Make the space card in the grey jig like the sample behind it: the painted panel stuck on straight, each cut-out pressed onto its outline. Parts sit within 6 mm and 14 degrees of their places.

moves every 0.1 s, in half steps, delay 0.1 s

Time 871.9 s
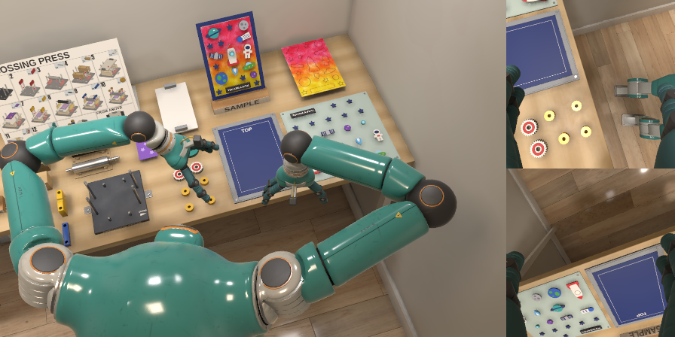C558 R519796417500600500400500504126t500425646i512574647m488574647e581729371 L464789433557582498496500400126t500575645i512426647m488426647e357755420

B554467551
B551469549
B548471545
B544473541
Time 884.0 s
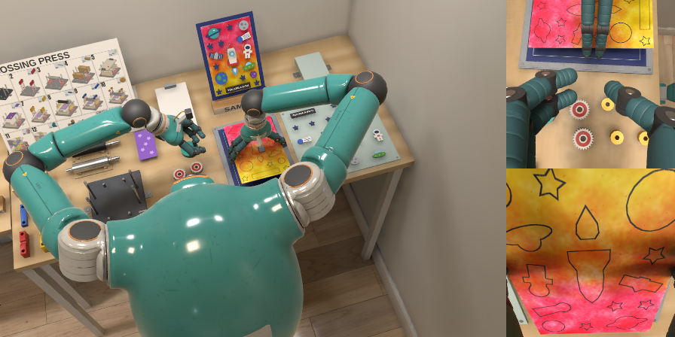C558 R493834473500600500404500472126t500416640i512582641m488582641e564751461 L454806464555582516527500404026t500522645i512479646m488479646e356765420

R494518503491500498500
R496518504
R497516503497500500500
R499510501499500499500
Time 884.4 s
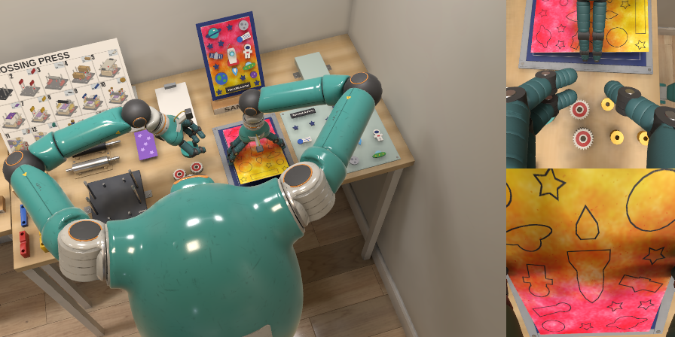C558 R492838474501600495404500472126t500416640i512582641m488582641e561754463 L454806464555582516527500404026t500522645i512479646m488479646e356765420

R500506500
R500504500
hold
hold
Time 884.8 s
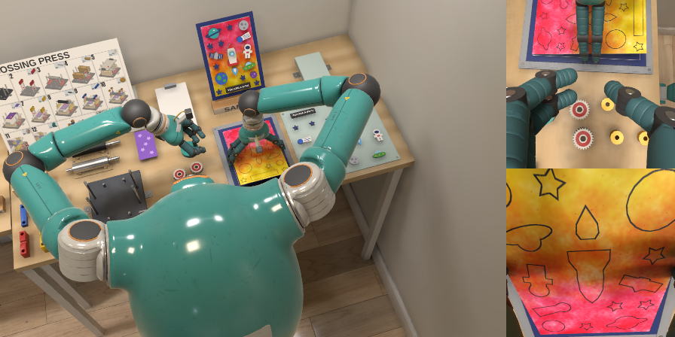C558 R492839474502600495404500472126t500416640i512582641m488582641e561755463 L454806464555582516527500404026t500522645i512479646m488479646e356765420

hold
Rt500513506i500489505m500490505
Rt500501500i500500501m500500501
Rt500499499i500501499m500501499
Rt500497498i500502498m500502498
Rt500497498i500503497m500503497
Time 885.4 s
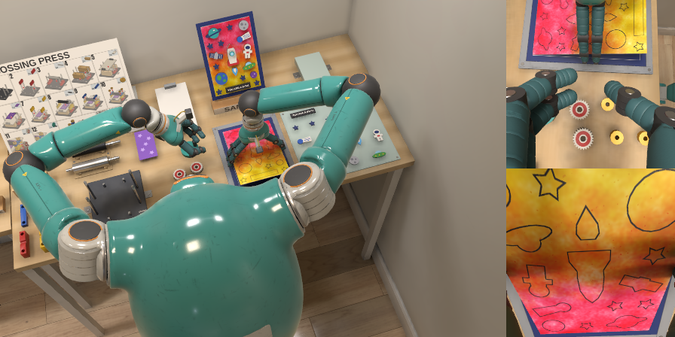C558 R492839474502600495404500472126t500414639i512585640m488584641e561755463 L454806464555582516527500404026t500522645i512479646m488479646e356765420

Rt500494495i500506495m500507495
Rt500495496i500505497
Rm500504498
R500496500
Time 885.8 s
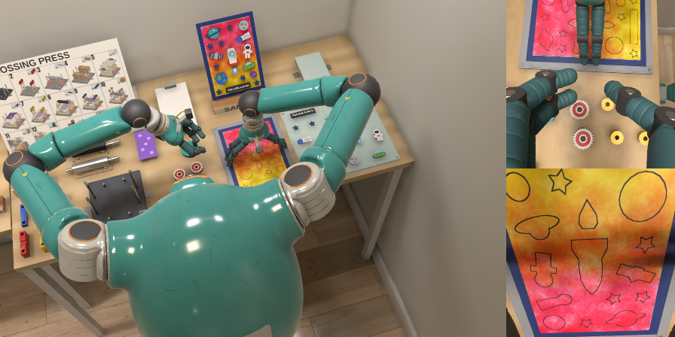C558 R492839474502600495404500472126t500409634i512589636m488589636e561755463 L454806464555582516527500404026t500522645i512479646m488479646e356765420

R500488500t500500501
R499474499
R499458499
R500450500
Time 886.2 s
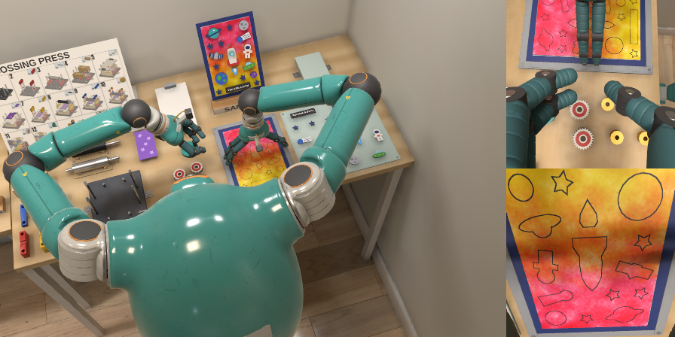C558 R492837474502600495404500472126t500407634i512590636m488591636e561753463 L454806464555582516527500404026t500522645i512479646m488479646e356765420

R500454500
R500466500
hold
hold
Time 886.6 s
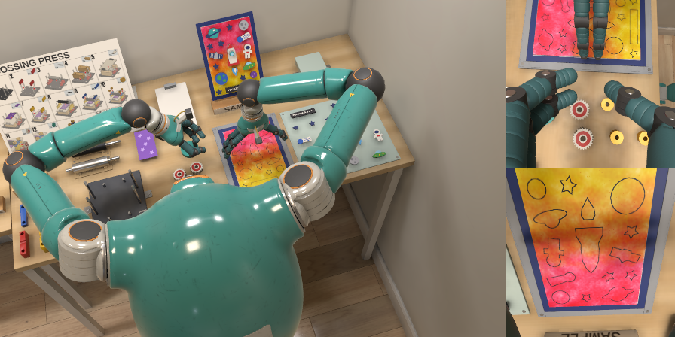C558 R492827474502600495404500472126t500408635i512590636m488591636e562748462 L454806464555582516527500404026t500522645i512479646m488479646e356765420

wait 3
Rt500503501i500498501m500498501
Rt500508505i500493505m500493505
Rt500513509i500487509m500487509
Rt500514509i500486509m500485509
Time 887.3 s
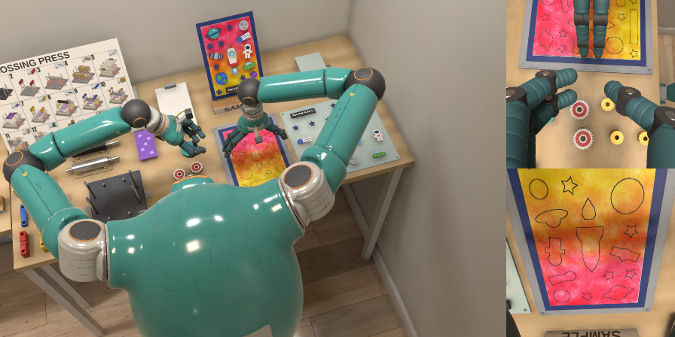C558 R492827474502600495404500472126t500411636i512589637m488589637e562748462 L454806464555582516527500404026t500522645i512479646m488479646e356765420

Ri500489507
Rt500506503
hold
Rm500499501
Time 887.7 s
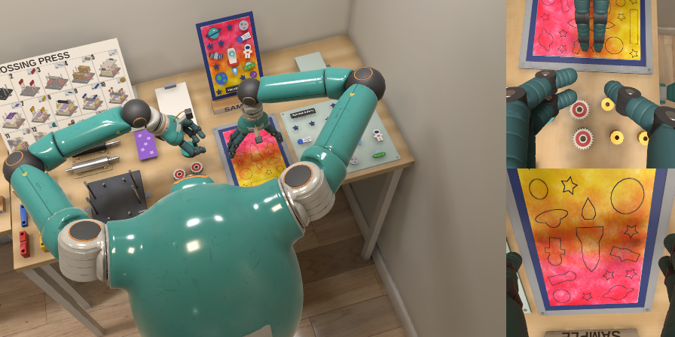C558 R492827474502600495404500472126t500424645i512576646m488575646e562748462 L454806464555582516527500404026t500522645i512479646m488479646e356765420

Rt500504500i500495500m500494501
R506500505500502500500t500512500i500487500m500487501
R513502512500504500500t500512500
R521504519501506501500t500510500i500489500m500489500
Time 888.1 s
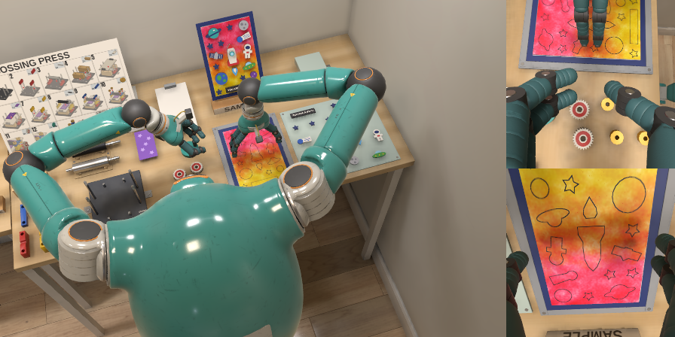C558 R493827475502600495404500473117t500432646i512566647m488565647e563748462 L454806464555582516527500404026t500522645i512479646m488479646e356765420

R527504521501506501500t500507500i500489500m500490500
R529504524501508501500t500506500i500489500m500490500
R528506526500508500500t500506500i500489500m500489500
R528506526501506499500t500506499i500489499m500490499e512492492
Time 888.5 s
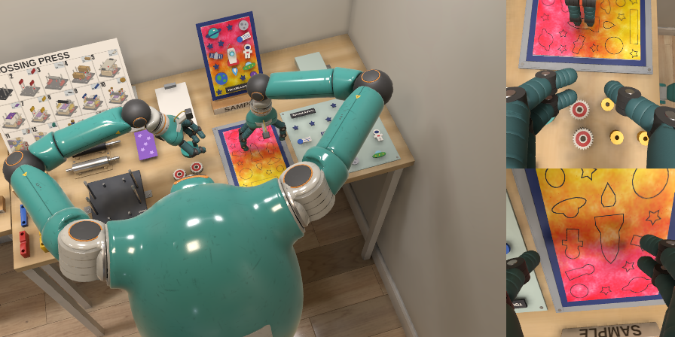C558 R498828479500600496402499478094t500442646i512553647m488553647e566748460 L454806464555582516527500404026t500522645i512479646m488479646e356765420

R527504524503506500500t500507500i500489495m500489496
R527504524503508500500t500508500i500488490m500489491
R529504524500508500500t500509500i500487485m500487485
R529504524500508500500t500509496i500489488m500489487
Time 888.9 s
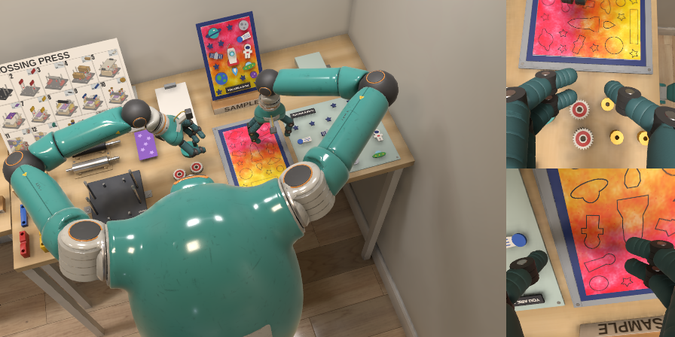C558 R504829485501600497401500483071t500450646i512538640m488539641e569747458 L454806464555582516527500404026t500522645i512479646m488479646e356765420

R527506524503508500500t500509493i500490493m500489492
R528506526503508500500t500509489i500490497m500490497
R528504526501506501500t500512487i500488499m500488499 L504502501
R528504526501506501500t500510490i500495500m500493500 L519516506
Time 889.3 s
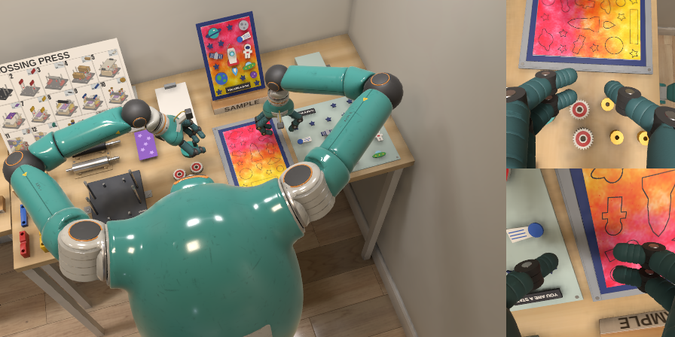C558 R510830490500600498401500489046t500462637i512525631m488526631e572747456 L454806464555582516527500404026t500522645i512479646m488479646e356765420

R529506524501508499500t500508494i500495500m500495500 L537532512
R529506524501508499500t500506498i500497500m500496500 L558550520
R528504526503508500500t500505500 L572560525
R527504524501508501500t500507500i500498500 L579566526
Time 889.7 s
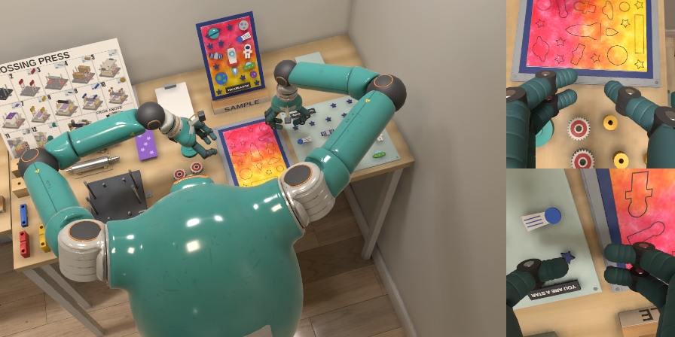C558 R516831496500600498400500494029t500473629i512519630m488519631e573747455 L463814467555582515527500404026t500522645i512479646m488479646e362769424

R527506524500506500500t500507500 L580566524501498499500
R527506524501506499500 L579566526
R525504523503506500500t500499500 L576564526
R522502517503506500500t500501499i500497499m500498499 L562550521
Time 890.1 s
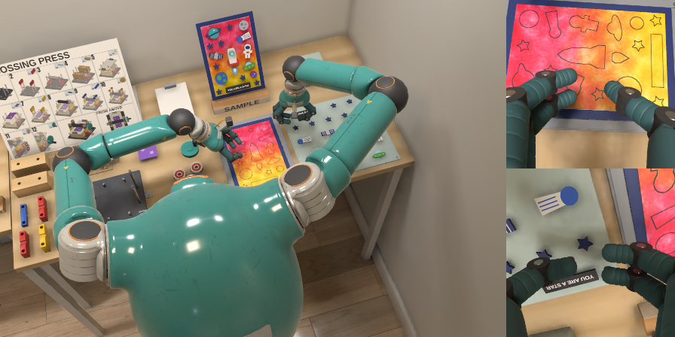C558 R522832501500600499400500499021t500480629i512518630m488517630e574748454 L480828473555582516528500404026t500522645i512479646m488479646e379778430

R516502512500506500500t500502500i500499500m500500501 L543534512
R507502507t500503499m500499499 L520518508
Rt500502501i500501501m500501501
Rm500501500 L500500500
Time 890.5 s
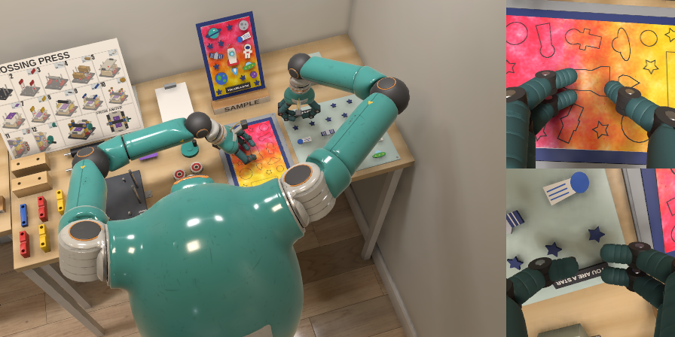C558 R525833503500600500400500503018t500481629i512516630m488516630e575748453 L488835475555582516528500404026t500522645i512479646m488479646e389782432

Ri500501500
R500502500 L503498497
R497520494e497500503 L518494489
R494538486 L533492481
R492544485 L529500483
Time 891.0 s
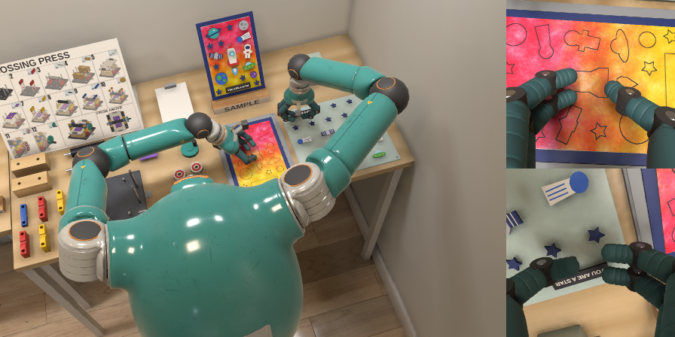C558 R525835503500600500400500503019t500482630i512517630m488517631e575748454 L490834474555582516528500404026t500522645i512479646m488479646e390782432

R495540487 L517512491
R498532493 L507520495
R500524497 L501520499
R500514500 L500518500
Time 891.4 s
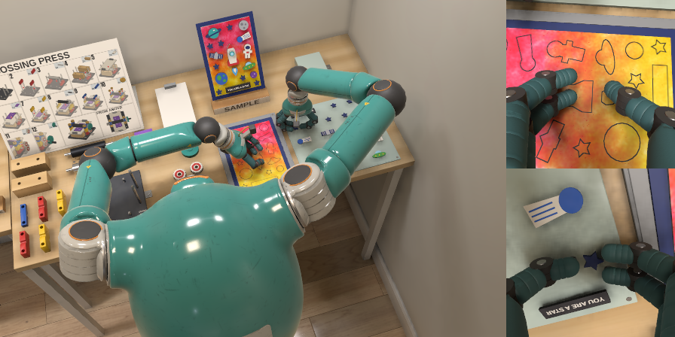C558 R524843500500600500400500502019t500482630i512517630m488517631e574752454 L494836472555582516528500404026t500522645i512479646m488479646e393784432

R500510500 L499522499
hold
R500506500500502500500 Lm500497502
L498520496m500497503
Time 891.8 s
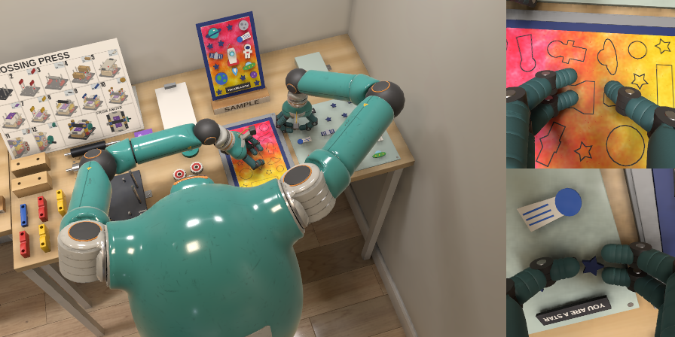C558 R523845500500600500400500503018t500482629i512517630m488517630e573753455 L494837472556581518528502404025t500522645i512479646m488481645e393784432

R501506501500500500500i500500501
Rm500500501 Lm500497504
L497524497m500496504
L499528499
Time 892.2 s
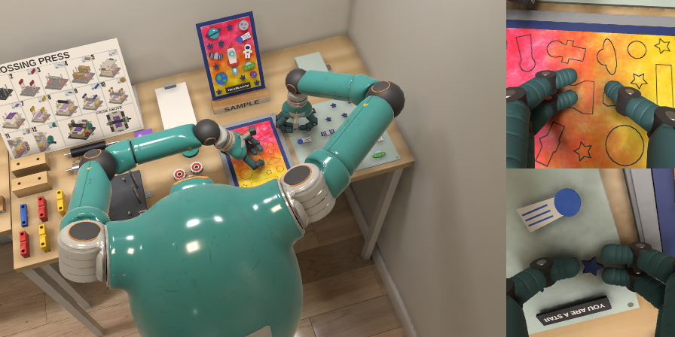C558 R523845500500600500400500503018t500482629i512517630m488517630e574753455 L494837472556581518528502404025t500522645i512479646m488480645e393784432

L497530497
L498530496m500494504
Rt500500501i500501502 Lm500494505
Rm500501501 Lm500493505
Rt500504501i500497501m500496501
Ri500496501 Lm500492505
Rt500504500i500495500m500495500 Lm500491505
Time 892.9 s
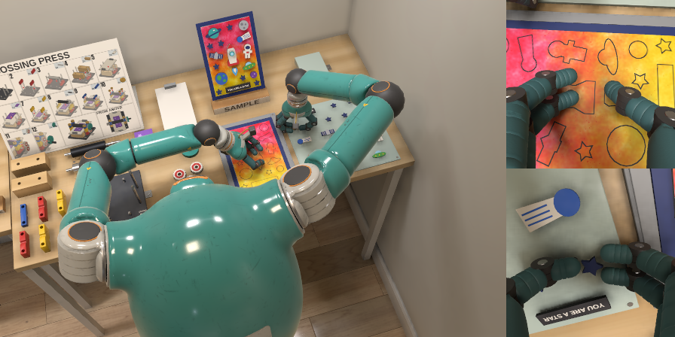C558 R523844500500600500400500503015t500484629i512516630m488515631e574753455 L494837472556581519528503404025t500522645i512479646m488481645e393784432

Rt500504500i500495500m500495500
Rt500498500i500495500m500495500 Lm500490506
Rm500495500
Rt500499500i500501500m500501500 Lm500489506
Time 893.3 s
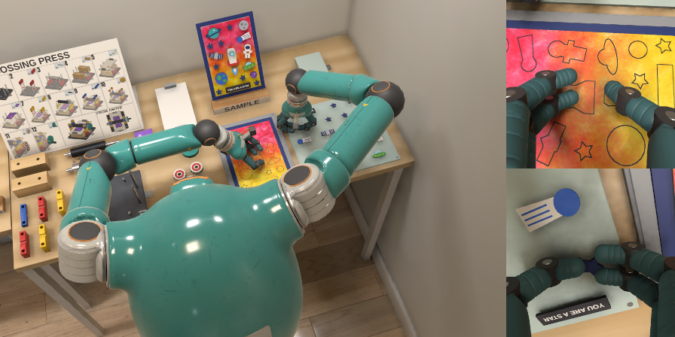C558 R523845500500600500400500503008t500486629i512510630m488510630e574753455 L494837472556581519528503404025t500522645i512479646m488481645e393784432

Rt500503499i500501500m500501500
Rt500505498i500500499m500501499 L500528497m500488505
R503500500t500504499i500499500 L500514497m500487505
R501492501i500498500m500498500 L500500497
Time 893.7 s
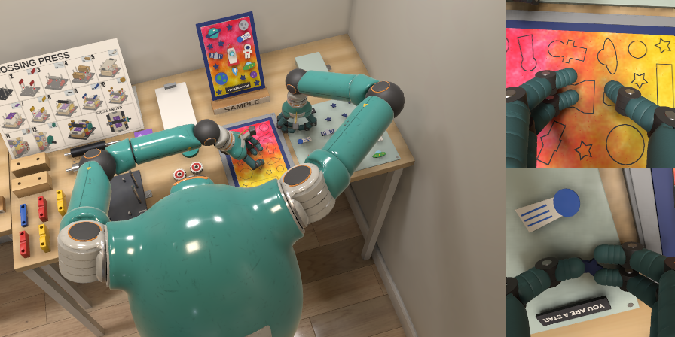C558 R523845500500600500400500503007t500487628i512511629m488510629e574753455 L494836472555581518528503404025t500522645i512479646m488481646e393784432

R501484501 L500488500
R500480503i500497499 L500480503m500490503
R500488500t500503499m500497499 L500484500m500501499
Ri500497499 L499496499m500508496
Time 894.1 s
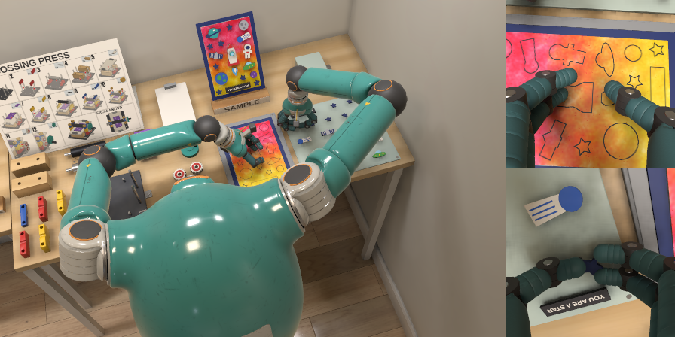C558 R524841500500600500400500503006t500487628i512511630m488510630e574751454 L494833472555582517528501404031t500522645i512479646m488469651e393782433

Lm500509496
Ri500497499 Lm500506497
hold
hold
Lm500501500
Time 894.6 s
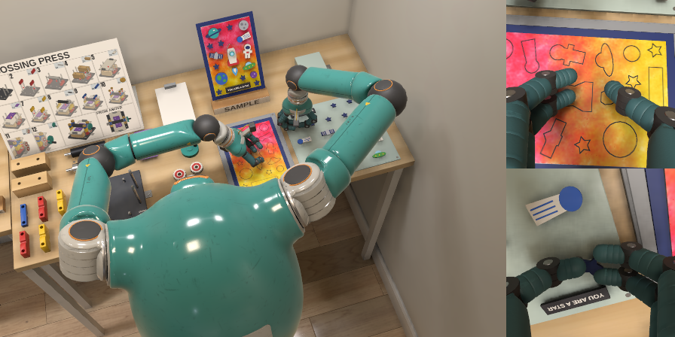C558 R523841500500600500400500503006t500487629i512510630m488510630e574751454 L494833472555582516528500404026t500522645i512479646m488478647e393782433

R501506499 L500504500
hold
hold
hold
R498482496 L497490489
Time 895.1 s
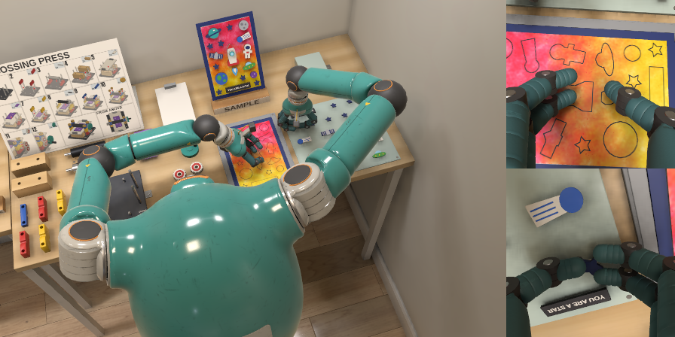C558 R524842500500600500400500503006t500487629i512510630m488510630e574751454 L494833472555582516528500404026t500522645i512479646m488479647e393782433

R496462486 L489478476
R491454462 L481474458
R486462438t500502499 L475478442
R482478422 L471480433
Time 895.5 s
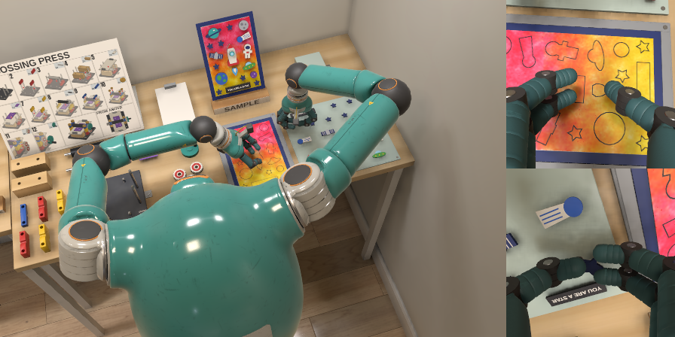C558 R523835496500600500400500503006t500487629i512510630m488510630e577748452 L492829467555582517528501404026t500522645i512479646m488479647e389781433

R482494416 L471484436
R482504413e513488485 L478488450
R482506413 L486492465
R482512413 L492496482
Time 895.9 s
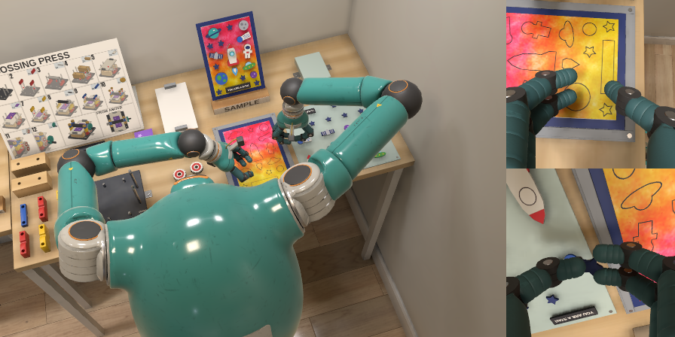C558 R519832479500600501400500503006t500487629i512510630m488510630e581744448 L486826454555582517528501404026t500522645i512479646m488479647e380781430

R482518416
R485516433
R489512455
R495508476
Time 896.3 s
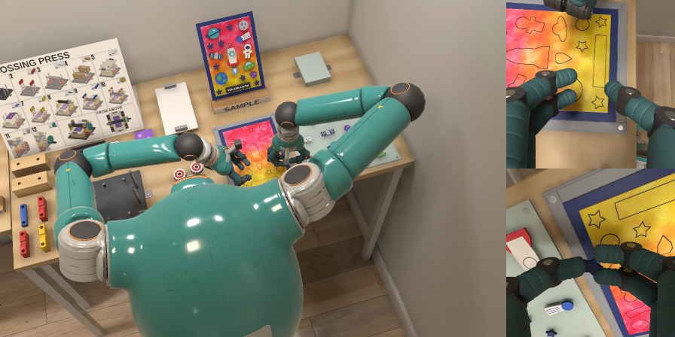C558 R515835462500600501400500503006t500487629i512510630m488510630e582745446 L485825452555582517528500404026t500522645i512479646m488479647e379781429

hold
hold
hold
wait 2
L500498500
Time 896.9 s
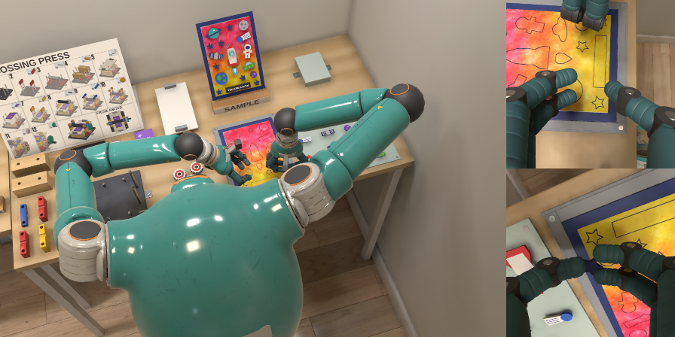C558 R515836459500600500400500503006t500487629i512510630m488510630e582746446 L485825452555582517528500404026t500522645i512479646m488479647e379781429

R501498501
hold
R500500500
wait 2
R498508496500498500500
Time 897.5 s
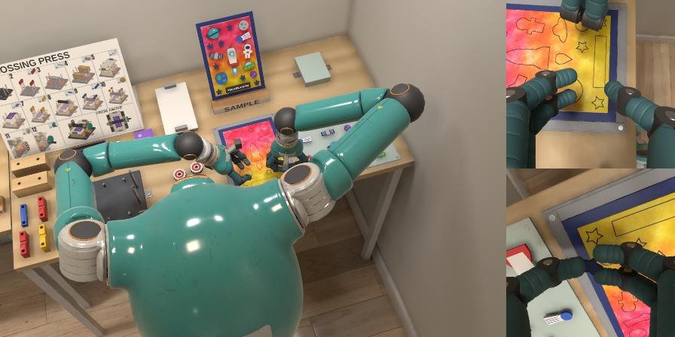C558 R515836459500600500400500503006t500487629i512510630m488510630e582746446 L485825452555582517528500404026t500522645i512479646m488479647e379780429

R498516493500494500500
R498520490500494500500
R498520490500494500500
R498518490500494500500
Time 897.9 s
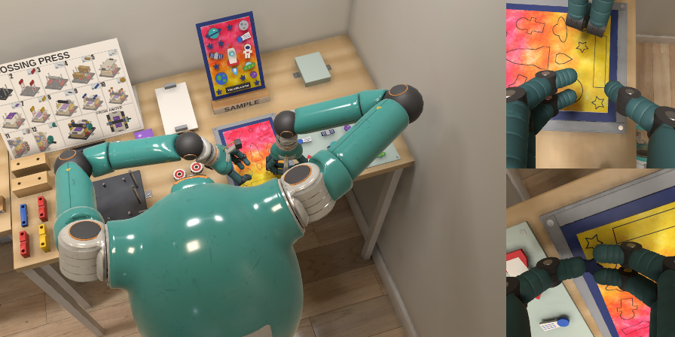C558 R514838458500600500400500500006t500487629i512510630m488510630e582748447 L485825452555582517528500404026t500522645i512479646m488479647e379780429

R497518492500494500500
R498514496
R500510497
R500506500
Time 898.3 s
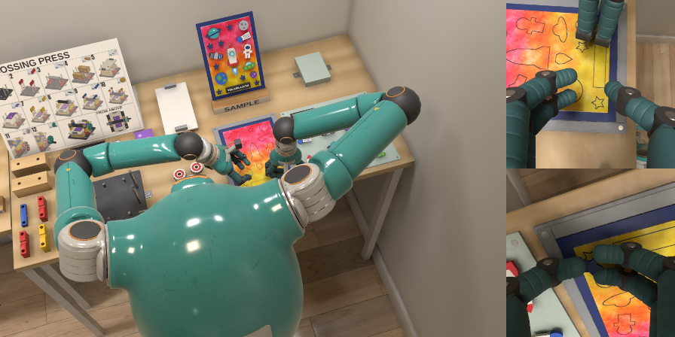C558 R514842456500600500400500496006t500487629i512510630m488510630e581750448 L485825452555582517528500404026t500522645i512479646m488479647e379780429

hold
hold
hold
Rt500501500i500498499m500499500
Rt500499500i500499500m500499500
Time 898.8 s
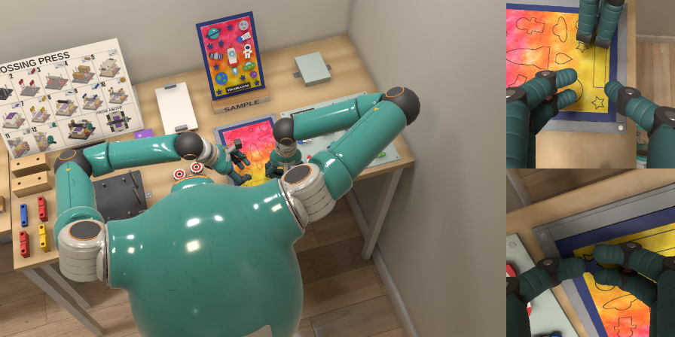C558 R514843456500600500400500496006t500487629i512510630m488510630e581751448 L485825452555582517528500404026t500522645i512479646m488479647e379780429

Rt500498500i500502500m500502500
Rt500497500i500503500m500503500
Rt500497500i500505500m500505500
Rt500496500i500505500m500505500
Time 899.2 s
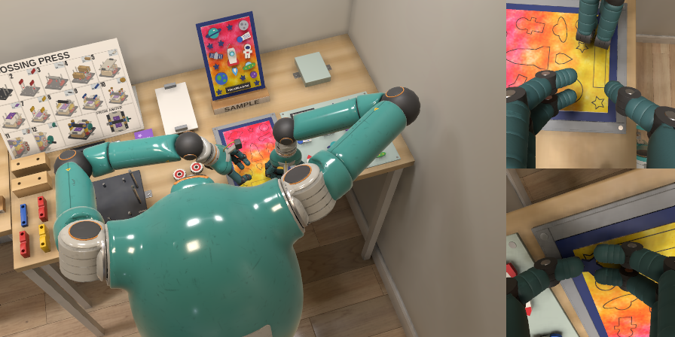C558 R514843456500600500400500496010t500485629i512511630m488511630e581751448 L485825452555582517528500404026t500522645i512479646m488479647e379780429

Rt500498500i500504500m500505500
hold
hold
Ri500501500
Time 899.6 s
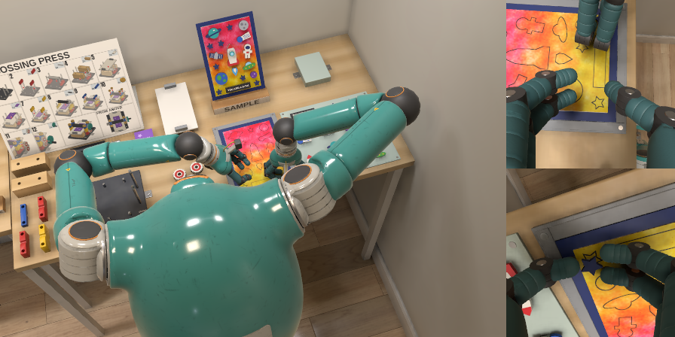C558 R514843456500600500400500496018t500482629i512516630m488517631e581751448 L485825452555582517528500404026t500522645i512479646m488479647e379780429

R501494499
R501482499
R502470504
R503460511
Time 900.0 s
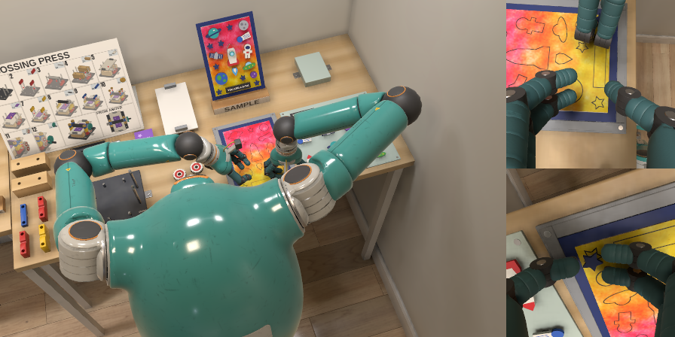C558 R514840456500600500400500496019t500482629i512517630m488517631e582750447 L485825452555582517528500404026t500522645i512479646m488479647e379780429

R514460532500502500500
R527468557
R536480576500502500500
R539492584500502500500
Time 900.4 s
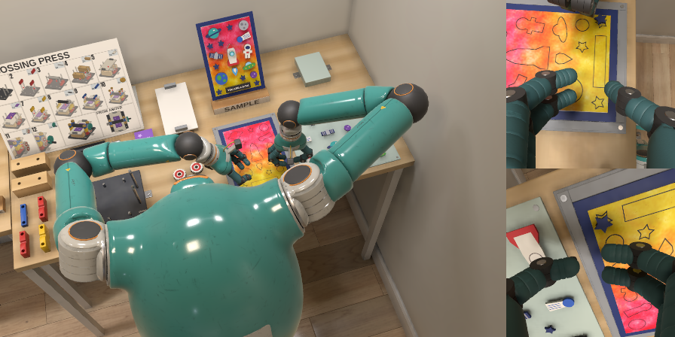C558 R518833465500600500400500497019t500482629i512517630m488517631e584744445 L485825452555582517528500404026t500522645i512479646m488479647e379780429

R541498586e496490502 L510504501
R541500586500502500500 L529510504
R539500584 L550516508
R541506583500504500500 L564522510
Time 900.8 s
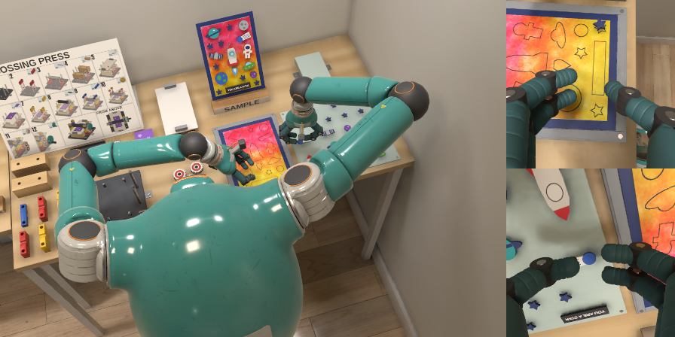C558 R527832483500600500400500499019t500482629i512517630m488517631e584742444 L489826453555582517528500404026t500522645i512479646m488479647e382781430

R541508586 L576524512
R539514584501502499500 L578524512500500500500
R535514572501502499500 L568522511
R527512554 L551516509
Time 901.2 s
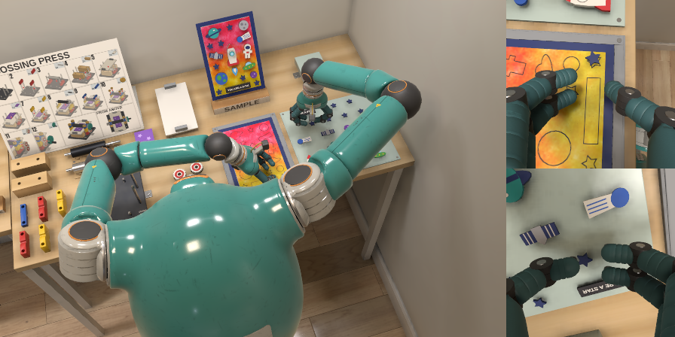C558 R535834501500600500400500501019t500482629i512517630m488517631e581745448 L505831455555582516528500404026t500522645i512479646m488479647e397784433

R517506532 L530508506
R506502514 L513502501
hold
hold
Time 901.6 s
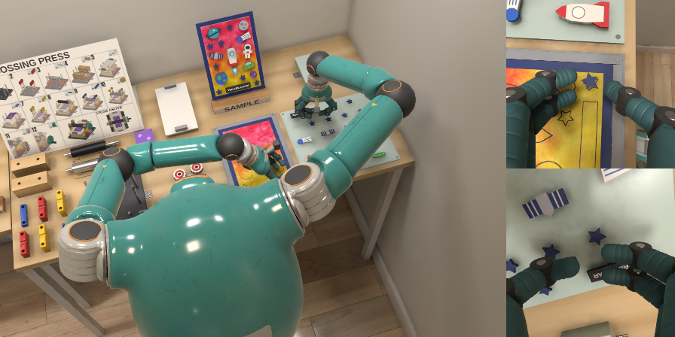C558 R538836507500600500400500501019t500482629i512517630m488517631e578748450 L510833456555582516528500404026t500522645i512479646m488479647e405784433

hold
R497516492500502500500 L517496491
R494532483 L532494480
R494536483500502500500 L530502482
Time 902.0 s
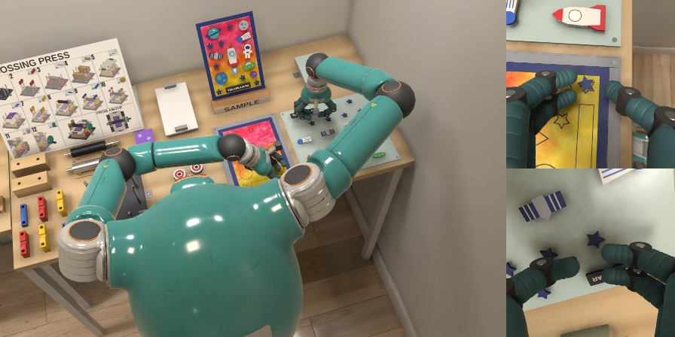C558 R537838506500600500400500502019t500482629i512517630m488517631e578748450 L513832455555582516528500404026t500522645i512479646m488479647e406784433

R495530487 L517514491
R497524494 L506516497
R499520499 L501512499
R500512500 L500510500
